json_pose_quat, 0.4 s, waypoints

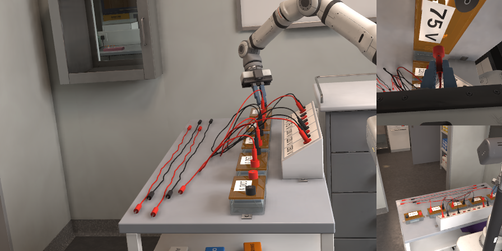R 521 -310 97, -22 55 -81, -93 -38 -1, 12. Camera 351 1624 516, 22 -94 -25, -97 -21 -9
{"arm": {"position": [0.521, -0.310, 0.097], "rotation": [0.176, -0.789, 0.530, 0.256], "gripper": 0.012}}

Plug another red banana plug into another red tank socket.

{"arm": {"position": [0.521, -0.310, 0.082], "rotation": [0.173, -0.791, 0.530, 0.251], "gripper": 0.000}}
